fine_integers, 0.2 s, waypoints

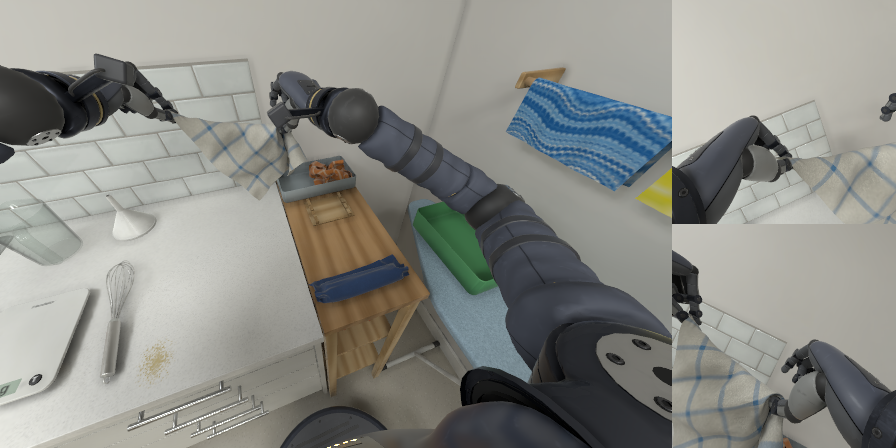R 643 -87 1250, 65 33 -68, 71 5 70, 26, tips 15 18 124, 15 75 126, 6 44 74, -10 40 66, -22 39 60. L 658 108 1272, 53 -38 -76, -82 0 -58, 0, tips 14 -40 125, 17 -51 126, 6 -45 63, -10 -43 56, -22 -42 51. Base. Head -20 46. Camera 127 -27 1442, 66 -24 -72, -34 -94 0
64301,-8737,124950,16684,20172,10390,2604,1503,1831,12418,1524,7515,12567,644,4354,7425,-984,4009,6588,-2168,3906,5954,65831,10754,127198,-18510,21088,-10161,0,1356,-4049,12485,1724,-5116,12561,638,-4478,6283,-1014,-4331,5571,-2192,-4177,5073,0,0,0,-3504,7975

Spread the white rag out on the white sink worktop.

62627,-10490,123923,16958,20669,10872,2620,1542,1819,12477,1524,7498,12569,644,4358,7439,-989,4005,6546,-2149,3908,5960,65782,10684,127234,-18485,21145,-10260,0,1789,-6608,11374,2121,-2632,11358,640,-4464,6309,-1019,-4299,5570,-2118,-4091,5138,3,0,-1,-3505,7974
